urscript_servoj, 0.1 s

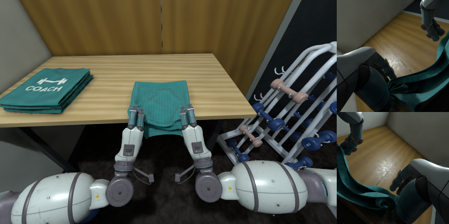R joints 83 51 -95 128 -80 -83 95, 641 -98 32, 100 0 -9, 9 20 98, 52, tips 22 20 153, 30 93 155, 6 92 155. L joints 77 51 -88 128 -82 -79 94, 644 98 31, 100 0 -8, -8 21 -98, 45, tips 21 -24 153, 30 -88 155, 6 -90 155. Torso joints 279. Base. Head -3 44. Camera 260 -4 432, 72 -4 -70, -5 -100 0
servoj([1.4411, 0.8979, -1.6528, 2.2361, -1.3960, -1.4530, 1.6502]) # right
rq_move(144) # right
set_thumb([0.022, 0.020, 0.153]) # right
set_index([0.030, 0.093, 0.155]) # right
set_middle([0.006, 0.092, 0.155]) # right
servoj([1.3373, 0.8967, -1.5306, 2.2265, -1.4276, -1.3810, 1.6416]) # left
rq_move(158) # left
set_thumb([0.021, -0.024, 0.153]) # left
set_index([0.030, -0.088, 0.155]) # left
set_middle([0.006, -0.090, 0.155]) # left
set_torso([0.279])
set_base([0.000, 0.000, 0.0000])
set_head([-0.0518, 0.7695])

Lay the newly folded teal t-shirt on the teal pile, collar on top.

rq_move(164) # right
set_thumb([0.022, 0.024, 0.153]) # right
set_index([0.030, 0.087, 0.155]) # right
set_middle([0.006, 0.086, 0.155]) # right
rq_move(176) # left
set_thumb([0.021, -0.028, 0.153]) # left
set_index([0.030, -0.083, 0.155]) # left
set_middle([0.006, -0.085, 0.155]) # left
set_base([0.000, 0.000, 0.0001])
